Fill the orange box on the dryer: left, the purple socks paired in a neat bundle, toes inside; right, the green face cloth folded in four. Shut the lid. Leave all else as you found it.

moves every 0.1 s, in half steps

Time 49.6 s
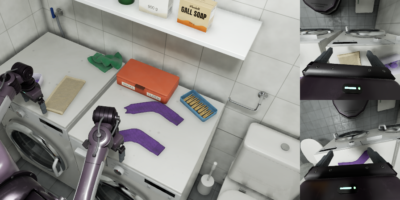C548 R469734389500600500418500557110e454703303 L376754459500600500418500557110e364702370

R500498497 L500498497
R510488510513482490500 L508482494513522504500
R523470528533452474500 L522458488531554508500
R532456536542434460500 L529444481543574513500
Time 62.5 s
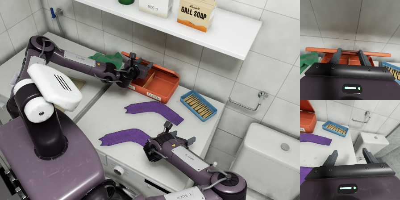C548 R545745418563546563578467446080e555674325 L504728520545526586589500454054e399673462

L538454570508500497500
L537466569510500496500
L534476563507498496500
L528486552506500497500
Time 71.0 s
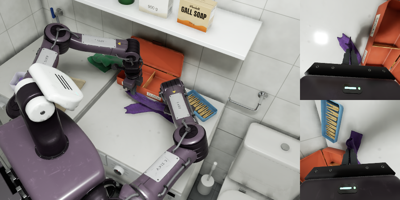C548 R537751463516588545463548421003e533669360 L489751485503600508541492591003e419658460

R531476557518508498500 L535478573500510500500
R528478552518508498500 L534478569501508499500
R516486529513506498500 L521484542501506499500
hold
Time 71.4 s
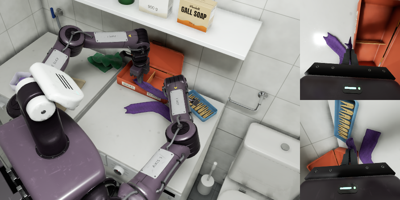C548 R543747475520582553459557428003e528671363 L496747500504600507547492588003e430658458

R498496496 L496498496503500500500
L497498494
hold
hold
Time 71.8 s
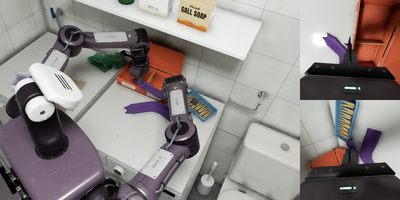C548 R543747475520582554459557429003e528671363 L496747500504600508547491588003e430658458

hold
R501500493
R500498492 L498498493
R500498492
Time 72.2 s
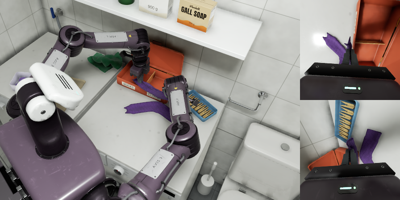C548 R543747474520582554459557429003e528671363 L496747499504600508547491588003e430658458

hold
hold
hold
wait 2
R498526496 L497526494504500498500
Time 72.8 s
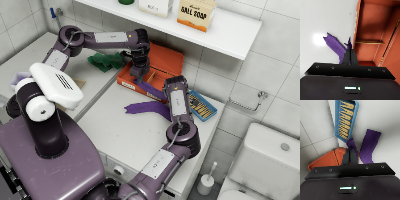C548 R543747474520582554459557429003e529671363 L496747499504600508547491588003e430658458

R498552496500500497500 L497552492507498496500
R498560496500494494500 L494560486510494496500e490526507
R501552496501488493500 L490552476510488496500e489518506
R501546493503484491500 L486546462510482496500
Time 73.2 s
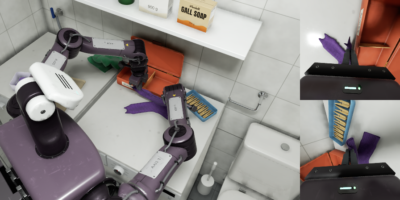C548 R543760474520581554464558427003e527678364 L495759497506599514542484589003e426663459

R501538487501484490500 L485540455510478496500
R498532482496486493500 L486534454507482496500
R494528477493490496500 L486528456506488497500
R491526472490492502500 L488526461504494498500
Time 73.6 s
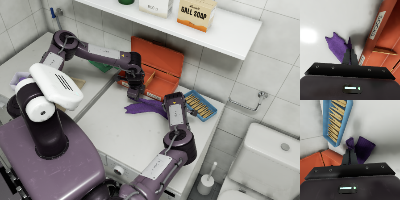C548 R543767471519582554475558422003e528681363 L492768488507598521530478593003e422666461

R491524466487496505500e492502506 L488524461504496498500
R494522466486496503500 L489522459504496498500
R492520468486496503540 L489520462504496498540
R494512477492498503540 L492512476504498498540
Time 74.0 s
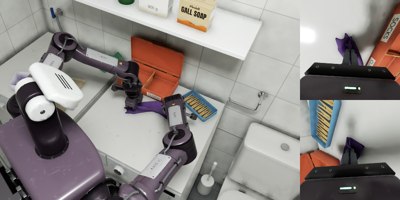C548 R541773465515587546476549416003e527681363 L490773480507597524526475593003e420668461

R497502489499500501540 L497502492503500500540
R498498493500500500540 L499498499500500500540
R500498497500500500540 L500498497500500500527
R500498497500500500532
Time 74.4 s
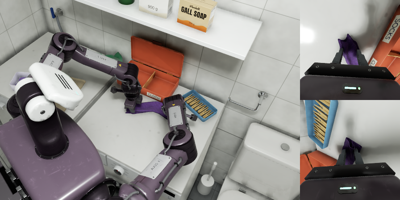C548 R541773465514588546476548415032e527681363 L489774479507597525526474593046e420669461

hold
hold
hold
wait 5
R497496494 L499496499
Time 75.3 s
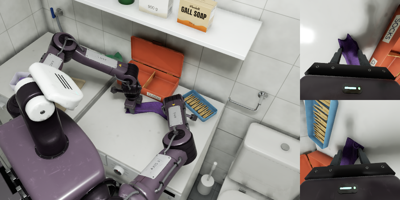C548 R541774465514588546476548415050e527681363 L489774479507597525526474593050e420669461

hold
L500496497
hold
hold
R495472487496500502500 L497470489489500503500
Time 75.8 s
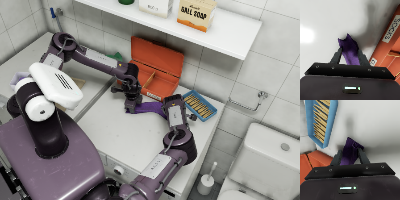C548 R541773464514588545476547415050e528681363 L489773479507597524526475593050e420669461

R494444477492500500500 L494444483479502508505
R501428467490492499500 L493432487478514509500
R506432453489482495500 L493438493480530509500
R515448426493468487500 L490458499487554507500e501472496
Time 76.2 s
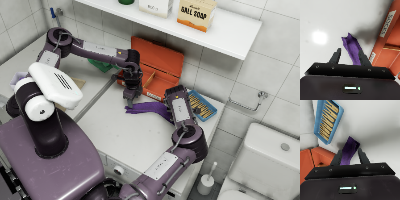C548 R541759456513591540486541410050e533670359 L488760477503600508543491590055e418663461

R521466401493454482500e565438424 L487480502494574506500e498476496
R526474386494448480500e559440413 L486490500497584503500e496484499
R523476384494448480500e550444407 L486490500499586501500
R522478382495448479500 L483492500499586501500e487502502
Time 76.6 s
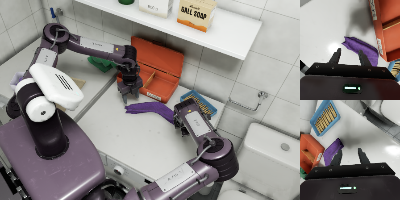C548 R547753432512590541527537411050e547657340 L485758478504600503588495547055e415658461

R522476385494446477500e537468397 L484492502497580500500
R523478386492446479500e535488392 L489496500499548499500
R525478388494448480500e529498383 L499496499501518499500
R525478385495448479500e520508378
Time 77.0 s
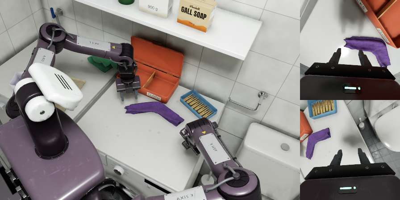C548 R552748408510590542565526429050e555652315 L483757478505600501598494519055e413658461

R525478385495446476500e512522372
R523476386495446476500e499524371
R522476388495448479500e486526373
R523476386495448479500e473532375
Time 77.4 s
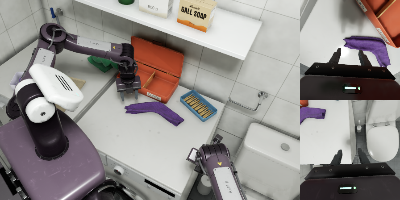C548 R558743383509590543591511460050e554657285 L484757478505600501598494519055e413658461

R523478395495452479500
R513488435497470486500
R504496479
hold
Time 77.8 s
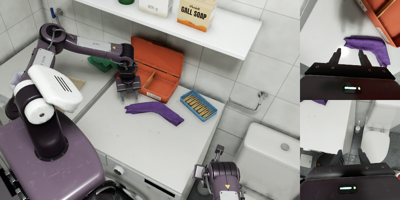C548 R560741372508589544597502477050e549661269 L484757478505600501598494519055e413658461

hold
R497498500500500500500
hold
L496496496
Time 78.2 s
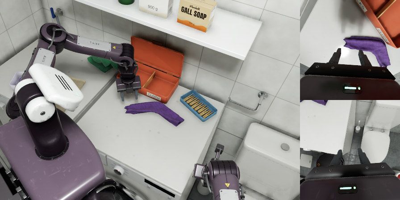C548 R560741372508590544597502477050e549661269 L484757478505600501598494519055e413658461

hold
hold
hold
L497538500
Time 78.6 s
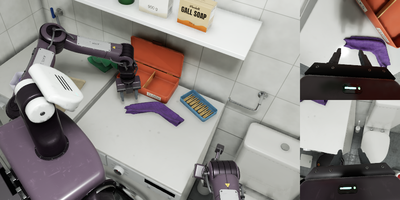C548 R560741372508590544597502477050e549661269 L484758478506600501598494519055e413658461

L496576502
L494584500
L496572502
L497554500
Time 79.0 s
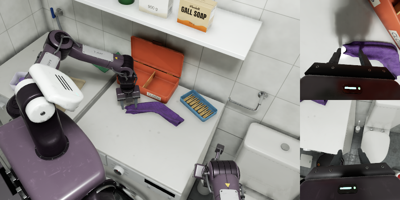C548 R560741372508590544597502477050e549661269 L483775479505600501598495519055e416666462

L497538497500500500500
L499520499
hold
L496506499500500500460
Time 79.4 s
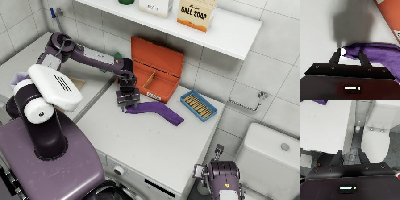C548 R560741372508589544597502477050e549661269 L483778478505600501598494519055e418669462

L496506499500500500460
L496506499499500501460
hold
hold
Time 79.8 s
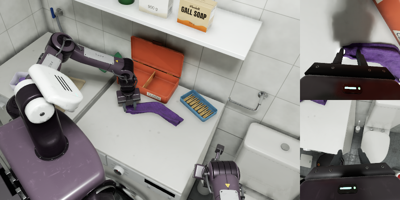C548 R560741372508590544597502477050e549661269 L484778478506600501598494519033e418669462

L493506499500500503460
hold
L490508499
hold
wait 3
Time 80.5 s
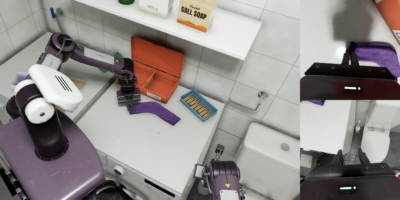C548 R560741372508589544597502477050e549661269 L484778478506600501598494519005e418669462

L500482500504504504500
L513456501510508507500
R499498499 L534442502517514511500
L548448499522520515500e583464477
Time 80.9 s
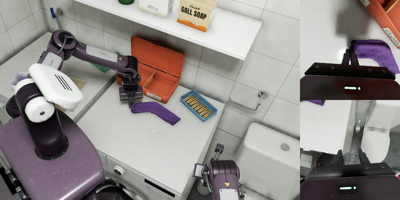C548 R560741372508590544597502477050e549661269 L487771479501600508599498513005e422665460

L557464499526524519500e601472467
L559482502526526522500
L558506503526526522500
L552520503524524521500
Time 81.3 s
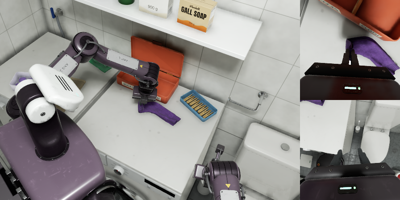C548 R561741372508590544597502477050e549661269 L501767480489596527599513495005e445662452

L545526502520520519500
L537522502516516515530
L521512501509510508500
hold
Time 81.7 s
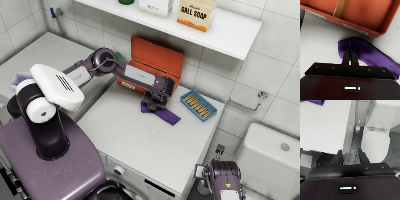C548 R561741372508590544597502477050e549661269 L509771480482590540596525486005e459669442

L494500500
L494500500
L497498500500500500500
hold
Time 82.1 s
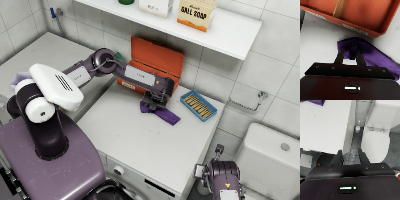C548 R560741372508589544597502477050e549661269 L509771480482590540596525485035e460669442

hold
L496500499
hold
hold
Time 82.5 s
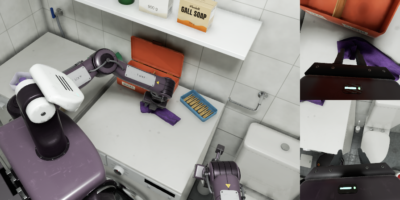C548 R561741372508589544597502477050e549661269 L509772480482590540596526485035e460669442

hold
hold
L496500502
hold
L496500502
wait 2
L523490494
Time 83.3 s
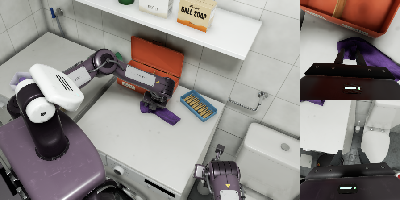C548 R561741372508590544597502477050e549661269 L509772480482590540596526485035e460669442

L546476489500500500513
L552452483499504499500
L549436478494512497500
L557446461486534492500
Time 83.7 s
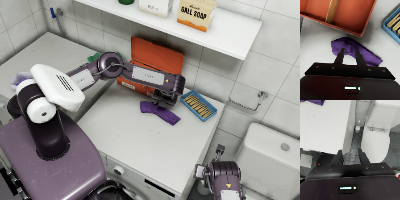C548 R561741372508590544597502477050e549661269 L522761476486592538595523478042e465667436

L570470442479556488500
L578482433477568483500e482482516
L576486435480566481500
L547490459488542486500
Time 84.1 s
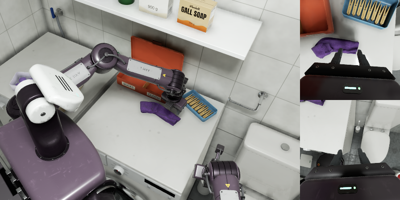C548 R561741372508590544597502477050e549661269 L539757463512596524575507435048e461661439

L514496486
L499500499499502499500
hold
hold
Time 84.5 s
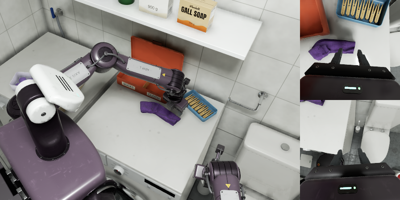C548 R561741372508589544597502477050e549661269 L540757462514596523573505432048e461661440

hold
hold
L497536500
L499572499
L499580499
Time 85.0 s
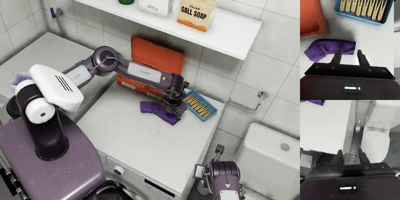C548 R561741372508589544597502477050e549661269 L540765462514596522574505432048e462666439

L500566500
L497550500e513550490
L494536500e507542493
L494520500
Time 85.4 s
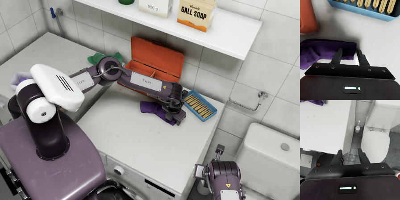C548 R561741372508590544597502477050e549661269 L540777462514597522574505432048e464675438

L496506499
L496506499500500500460
L496506499499500501460
L496506499497500500460
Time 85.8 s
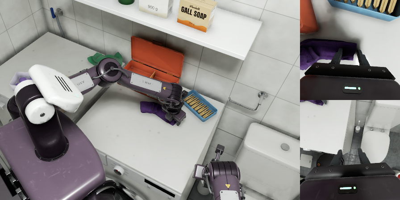C548 R560741372508589544597502477050e549661269 L540777462514596523574506433048e464676437

L494506500499500499500
hold
L497506497499500499490
L498508496499500499490
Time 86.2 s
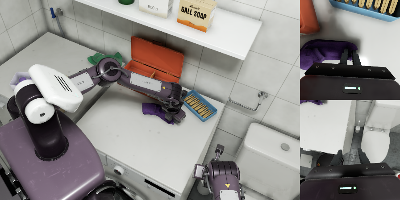C548 R560741372508589544597502477050e549661269 L540777463514596523574506433007e464676437

L497508494497502500495
hold
hold
L497508497500500500500
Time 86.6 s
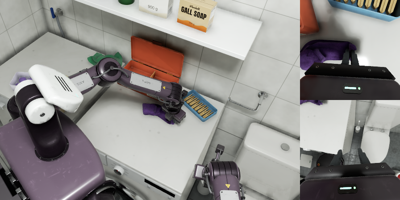C548 R561741372508589544597502477050e549661269 L540777463514596523573506432005e464676437

hold
hold
hold
hold
L484478502494496497500
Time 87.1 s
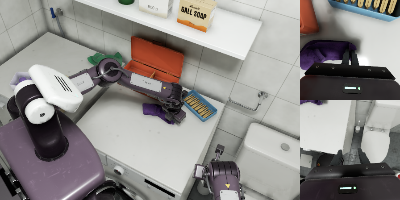C548 R560741372508589544597502477050e549661269 L540777463513596523573506432005e464676437

L472448509491490495500
L459434519489484492500
L447436521486480492500
L437446525481476490500
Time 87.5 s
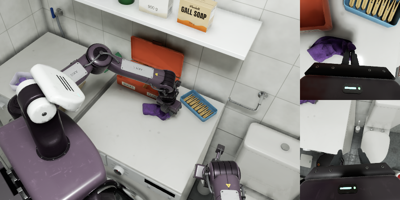C548 R561741372508590544597502477050e549661269 L532766466516597517580497441005e452667448

L431462528479474491500
L429486531477472492500
L429506531477472492500
L433520530477472492500
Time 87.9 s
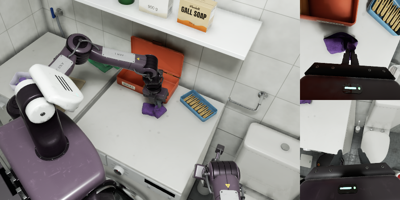C548 R561741372508589544597502477050e549661269 L517762472521598505590483460005e434666458

L437524528479474493500
L444524524483478495500
L452520518486482497530
L473510510491490497500
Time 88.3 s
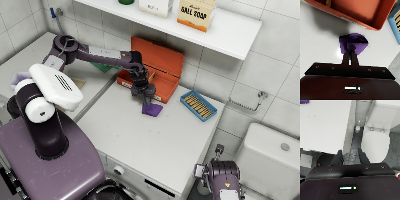C548 R560741372508590544597502477050e549661269 L505767478525597496594475479005e421671461

hold
hold
hold
hold
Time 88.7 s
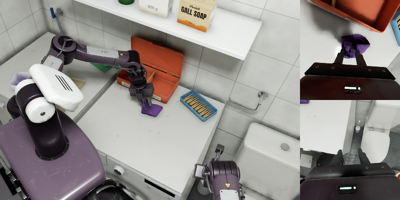C548 R561741372508590544597502477050e549661269 L505767478525597495595474480035e420671461

hold
hold
hold
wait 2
L470488505e480488503
